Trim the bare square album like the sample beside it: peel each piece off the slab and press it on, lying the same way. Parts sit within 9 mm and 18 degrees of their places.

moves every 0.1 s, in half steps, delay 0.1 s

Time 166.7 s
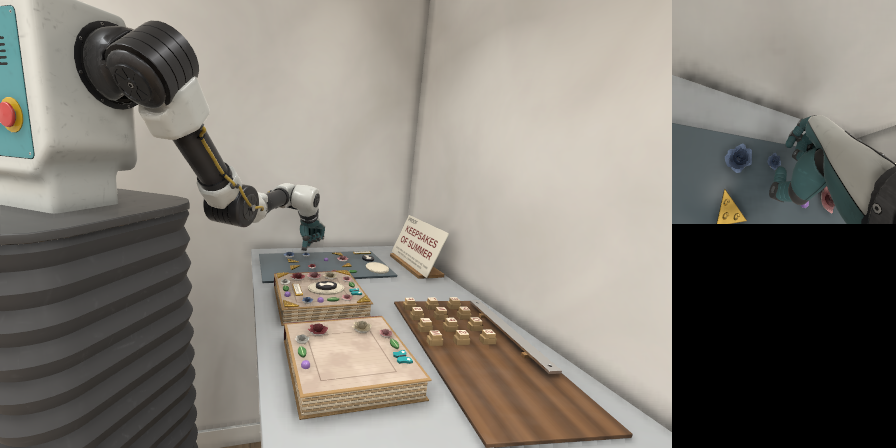C514 R480595542500600500516500599019t517523606i517571608m507544574r490540566l478539560e442540447

R498508496
R496518496
R496526496
R498524498
R498520498500498500500
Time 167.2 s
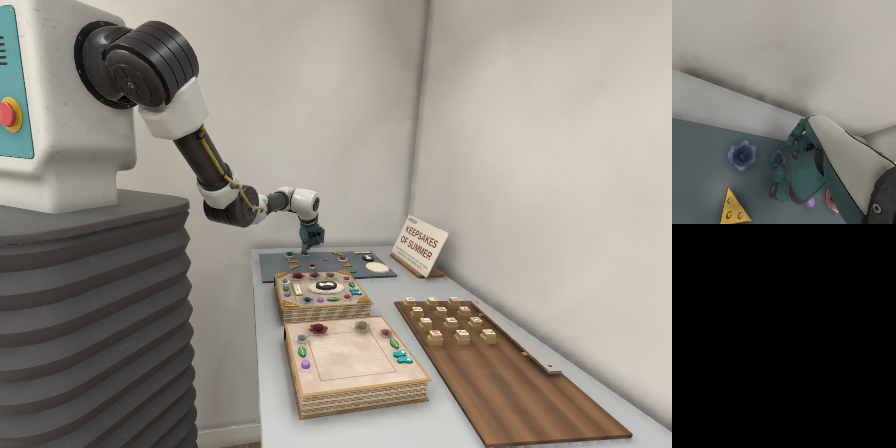C514 R480599542500600500516500599019t517523606i517571608m507544574r490540566l478539560e442540447

R498512498
hold
hold
Rt501503500i501495500
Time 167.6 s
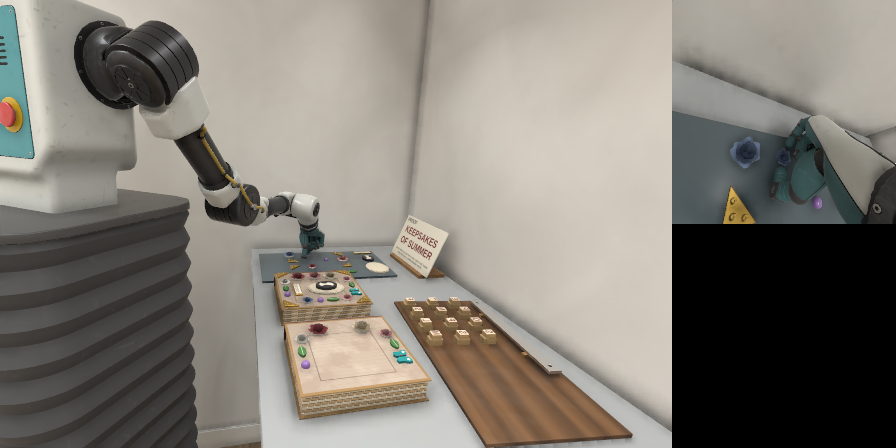C514 R480602542500600500515500599019t517523606i517571608m507544574r490540566l478539560e443540448

hold
Rt501503500
Rt500503500i500495500
Ri500495500
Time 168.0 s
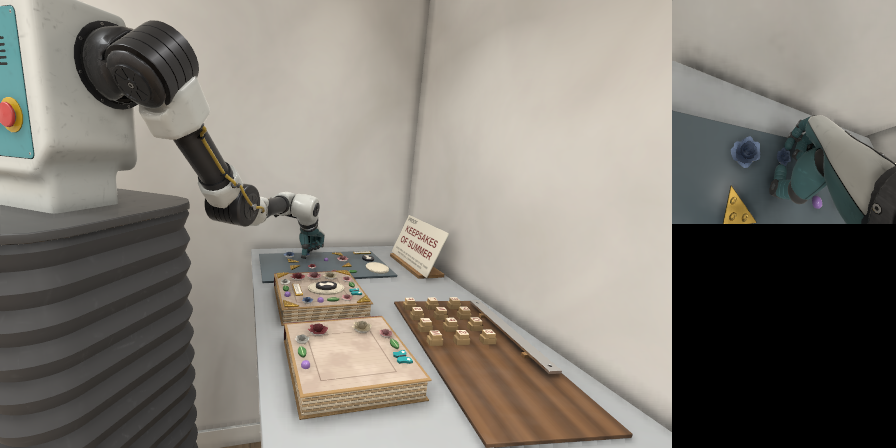C514 R480602542500600500515500599014t518526606i518566607m507544574r490540566l478539560e443540448

Rt500503500
Rt500503500i500501500
Rt500503500
Rt500500499i500498499r500500499
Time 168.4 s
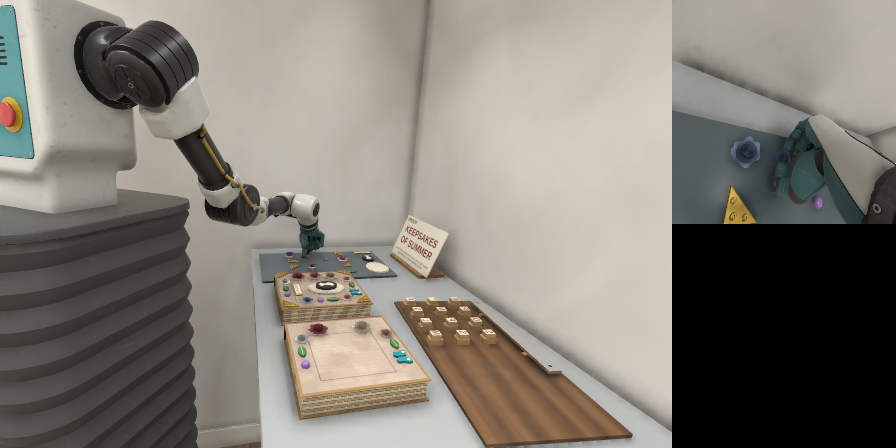C514 R480602542500600500515500599009t517530606i518564607m507544574r490540566l478539560e443540448

Rt500501499i501494499m500500497r500500497l501501498
Rt500503498i501492498
Ri501494498m500500497r500500497l501500497
Rt500506498i501493498m500500497r500500497l501500497
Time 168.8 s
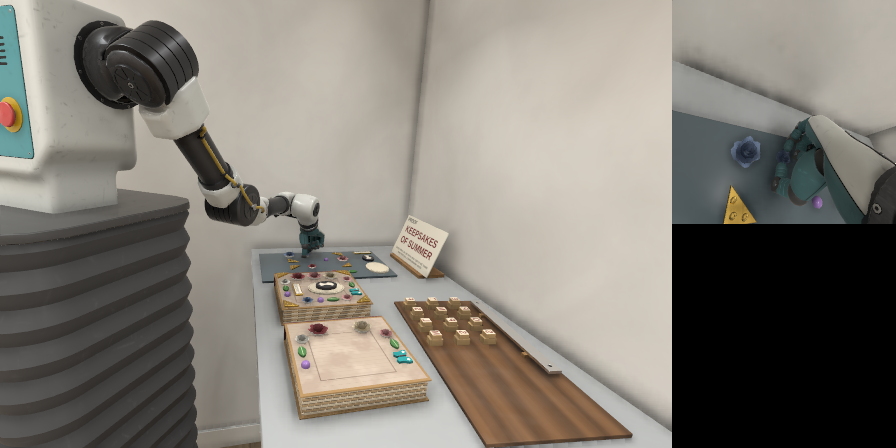C514 R480602542500600500515500599009t517529606i518563608m507544572r490540564l479540558e443540448

Ri501493497m500500497r500500497
Rm500500497r500500497l500500498
Rm500500497r500500497l500500498
hold
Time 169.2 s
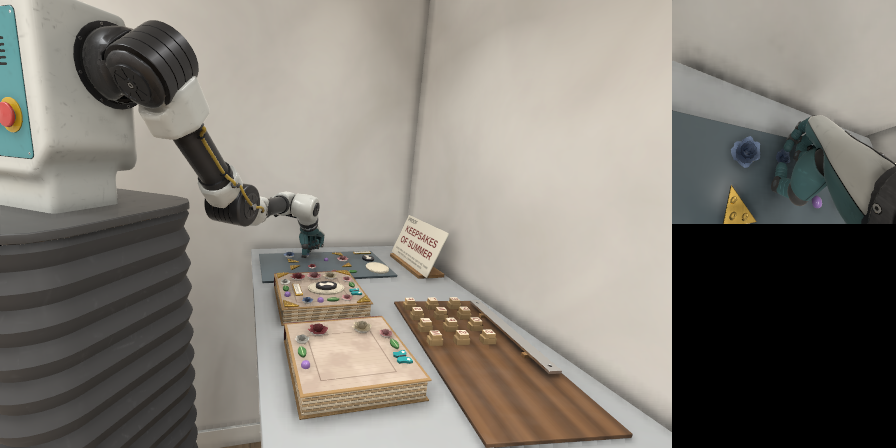C514 R480602542500600500515500599009t517529607i518563608m507544568r490540560l479539555e443540448

R498494498m500500497r500501497l500501498
R498488498
R498484500m500500497l500501498
R498472500
R498456500m500501498r500501499l500501499
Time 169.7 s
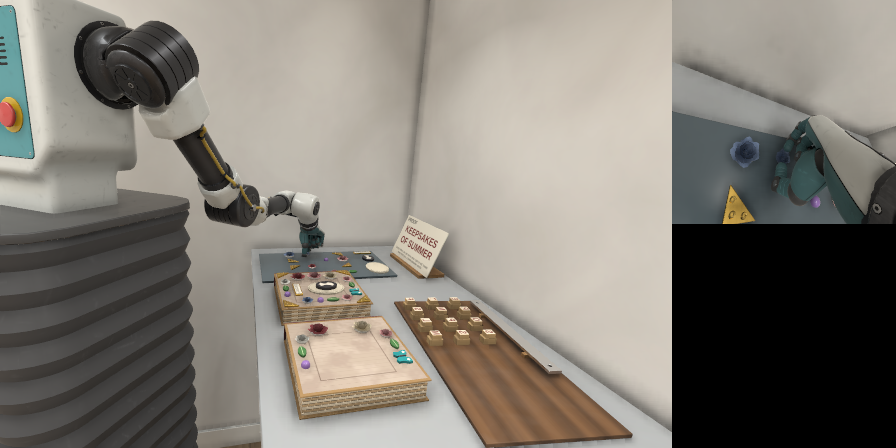C514 R480601542500600500515500599009t517529607i518563608m507544565r490541557l478541552e443540447

R498446492500498498500
R499444482500492498500
R504450460500482500500r499501499l500501499
R513454433500468500500
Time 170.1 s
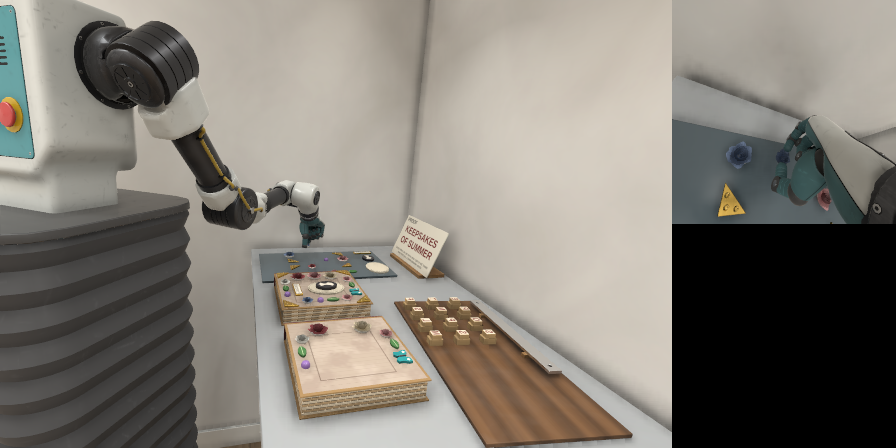C514 R480592540501600500513500599009t517529607i518563608m507545563r490541557l478541551e442542446

R516460411500458500500
R518466399500452500500
R518476395498450502500
R518484395498448502500t501507496i501493497r500501500
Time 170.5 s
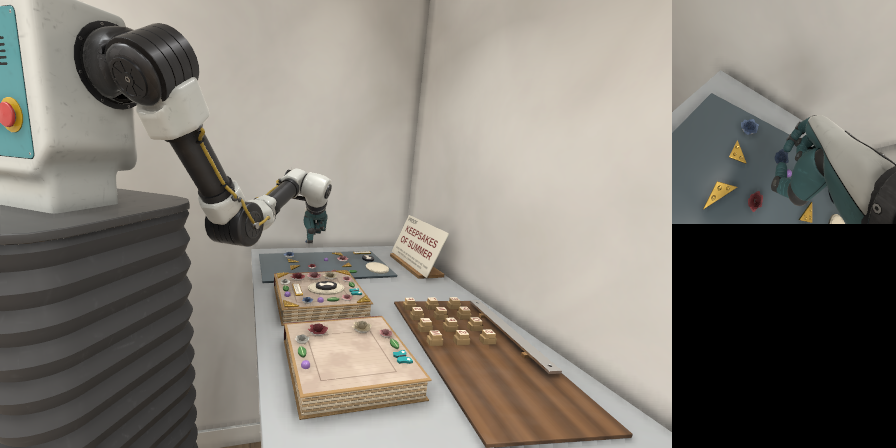C514 R484583522501600501483499599009t517530607i518562608m507545563r490542556l478542551e452550429

R518490397498448502500
R518492397498450500500
R520494397500450500500
R518494397500450502500
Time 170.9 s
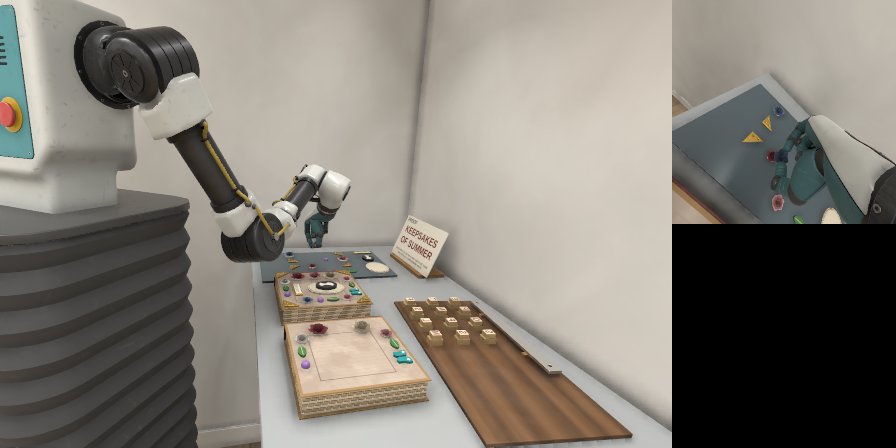C514 R487582504501600500454500589009t518530607i518562608m507545563r490543556l478542551e463552417

R520492393498448502500
R520492389498448502500
R520492391500448502500
R520494389500446502500
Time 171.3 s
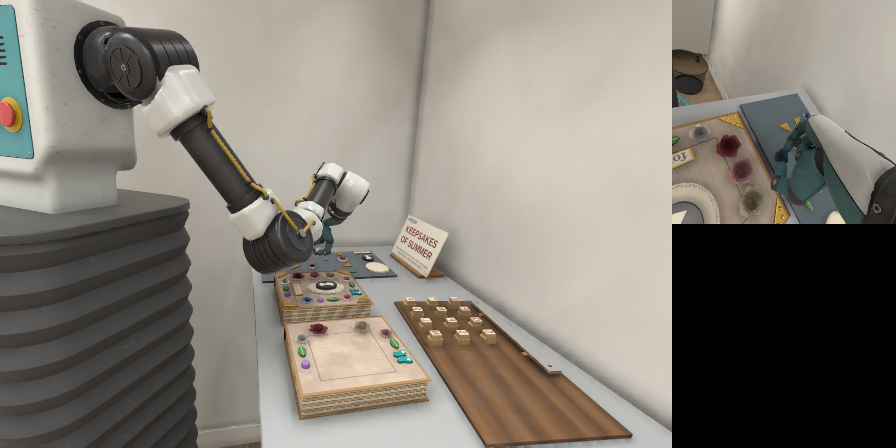C514 R492581480501600500423500563008t518530607i518562608m507545563r490543556l478542551e482544394

R522492389498446502500
R522492389498446500500
R522492389500446500500
R522494391500448502500t499506497
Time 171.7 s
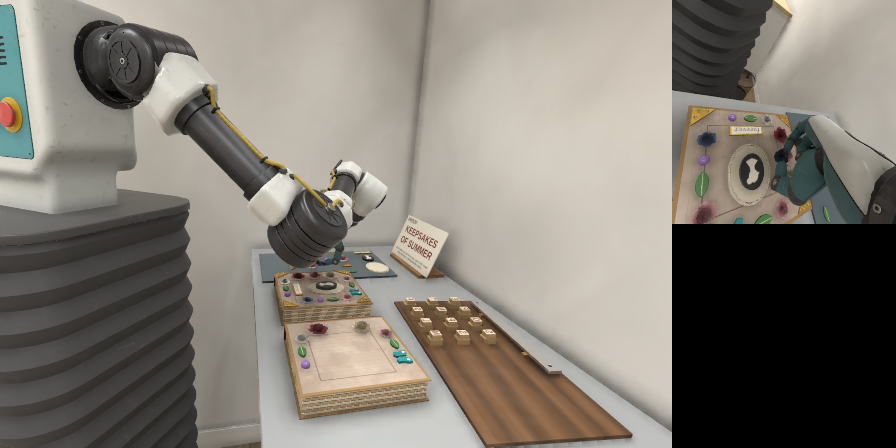C514 R496580458501600501405501530008t518530607i518562608m507545563r490543556l478542551e494530378

R522492393498450502500
R520492399498450500500
R517492415498458500500
R512494441500472500500
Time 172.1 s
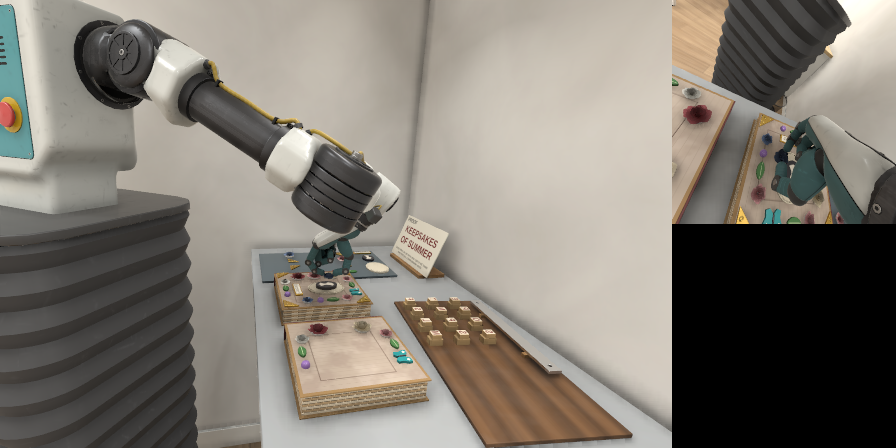C514 R501579437501600501400501495008t518530607i518562608m507545563r490543556l478542551e502511367

R507496466500484500500
hold
R498496498498498502500
hold
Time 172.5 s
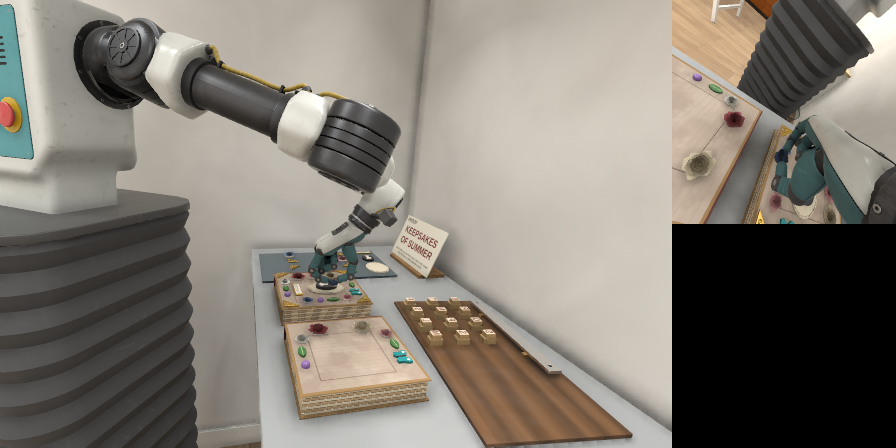C514 R502579430500600501401500484008t518530607i518562608m507545563r490543556l478542551e504505366

hold
R500498500 B499500499
B496497490
R498498500 B489493474
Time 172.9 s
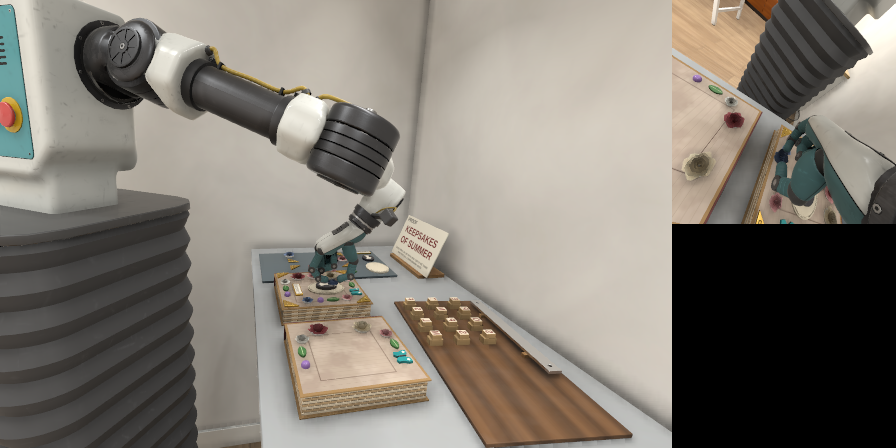C514 R502579430500600500401500485008t518530607i518562608m507545563r490543556l478542551e504505365

B481489456
B474486443
B470484435
B470484433
